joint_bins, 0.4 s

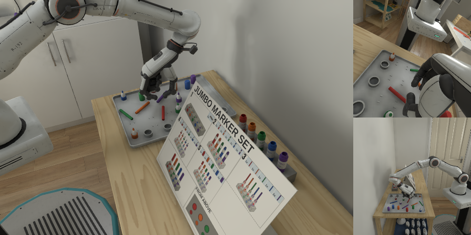R joints 10 56 62 -43 126 151, 599 -127 65, -7 -14 -99, -92 39 1, 7, tips 25 46 154, 25 87 156, 9 62 105, -14 57 94, -30 56 84. Torso joints 496. Base. Camera 130 -900 715, 44 63 -64, 79 -61 -6

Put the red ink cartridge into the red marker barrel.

130 137 117 134 131 138 16 128 128 128 128 128 128 128 128 128 128 128 128 128 128 128 128 128 128 128
